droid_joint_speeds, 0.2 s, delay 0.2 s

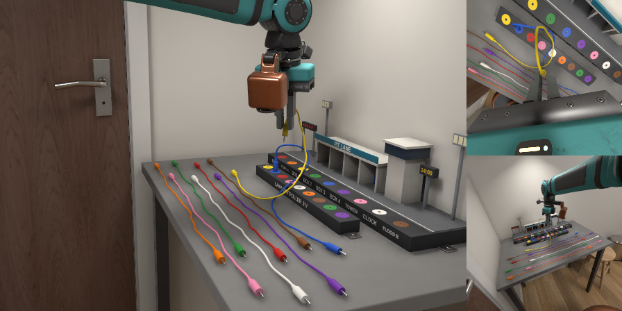R joints -7 2 97 5 74 138, 694 99 170, 10 10 -99, 75 -67 1, 10. Camera 292 -757 342, 31 92 -25, 95 -32 1

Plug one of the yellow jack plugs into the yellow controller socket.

[-0.35, 0.02, 0.05, -0.14, -0.41, 0.69, 1.00]
